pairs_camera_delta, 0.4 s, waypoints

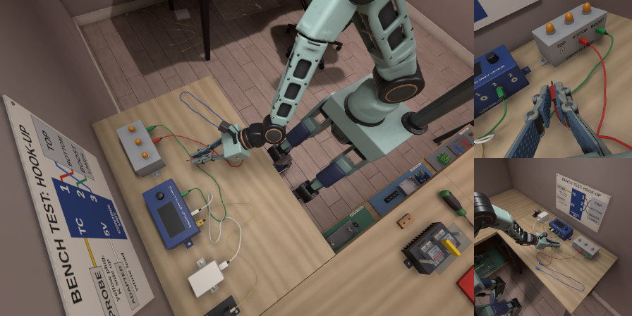R -134 0 716, -85 29 44, -13 -93 35, 10. Camera 744, 7 -37 -93

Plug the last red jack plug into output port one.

position x=+36 y=+105 z=-30 rotation rx=+1.1 ry=-7.8 rz=-20.3 grip=-10
